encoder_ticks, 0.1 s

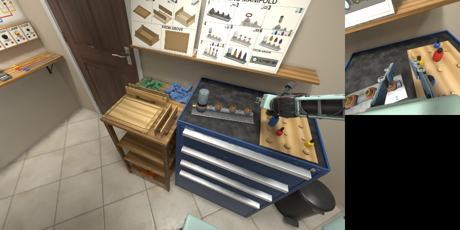R joints 47 44 54 113 -140 24 -69, 699 -30 108, 80 4 -60, 5 -100 0, 50. Torso joints 431. Base. Camera -7 167 608, 63 28 -72, 40 -92 0
2583,2550,2658,3336,461,2326,1266,50,431,0,0,2048

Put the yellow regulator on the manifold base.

2617,2581,2639,3262,413,2226,1229,50,431,0,0,2048
